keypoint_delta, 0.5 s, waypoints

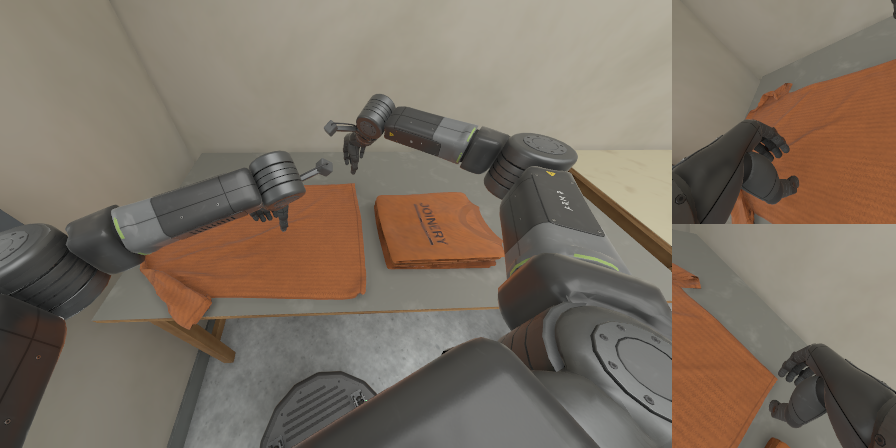R 55 412 616, 0 100 0, -23 0 97, 36, tips 15 21 124, 21 72 126, 4 73 125, -13 73 122, -27 75 109. L -137 412 375, 0 100 0, 60 0 -80, 36, tips 15 -22 124, 21 -72 125, 4 -73 125, -12 -73 121, -27 -75 109. Base. Head -25 46. Camera 576, 1 75 66, 100 -2 0

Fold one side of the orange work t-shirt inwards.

R499500500501500495498500504t500500500i500500500m500500500 L499500500497500503503500496t500500500i500499500m500499500r500500500l500500500 B463486414 E499500
